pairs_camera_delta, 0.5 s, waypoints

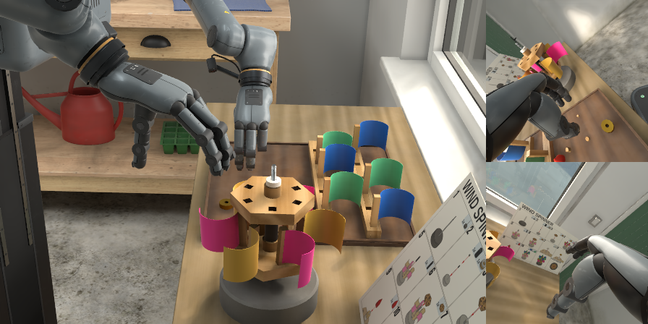R -78 -6 938, 19 90 40, 94 -4 -35, 96, tips 17 -13 122, 29 106 123, 6 107 125, -18 107 121. L 4 -12 1462, -2 90 43, 1 -43 90, 45, tips 17 -16 124, 26 -77 125, 6 -78 125, -13 -40 67. Base. Camera 812, 2 -88 -47

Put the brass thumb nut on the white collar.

R: position x=+0 y=+0 z=+0 thumb thumb_x=+0 thumb_y=+0 thumb_z=+0 index index_x=+0 index_y=+0 index_z=+0 middle middle_x=+0 middle_y=+0 middle_z=+0 ring ring_x=+0 ring_y=+0 ring_z=+0 | L: position x=-28 y=+55 z=+51 rotation rx=+0.4 ry=+5.8 rz=+3.6 grip=-1 thumb thumb_x=+0 thumb_y=-1 thumb_z=+0 index index_x=+0 index_y=+0 index_z=+0 middle middle_x=+0 middle_y=+1 middle_z=+0 ring ring_x=+0 ring_y=+0 ring_z=+0 | base forward=+0 left=+0 turn_left=+0.0
